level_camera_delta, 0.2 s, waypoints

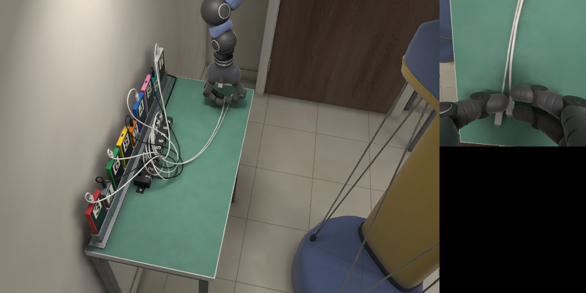R 58 1067 1020, 4 100 -1, -98 5 21, 2, tips 0 -17 158, 15 5 159, -15 10 160. Base. Camera 1889, 3 79 61, 100 -4 0

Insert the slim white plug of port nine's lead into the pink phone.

R500490500500500500498t500506497i500496498m500494498 B500500500
